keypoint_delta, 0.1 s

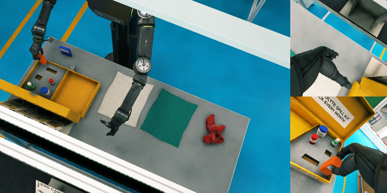R -601 1726 958, 0 100 0, -48 0 -88, 25, tips 12 18 105, 20 56 106, 5 56 105, -9 35 47, -18 35 43. L -138 1648 452, -73 63 27, -38 -69 62, 81, tips 13 10 103, 18 -89 104, 3 -90 105, -11 -90 102, -24 -88 86. Base. Camera 1894, 6 93 37, 100 -6 0

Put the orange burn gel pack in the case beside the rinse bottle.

R482503448490500487508500510t501513497i499493498m500495498r500500500l500500500 L500500500500500500500500500 B500500500
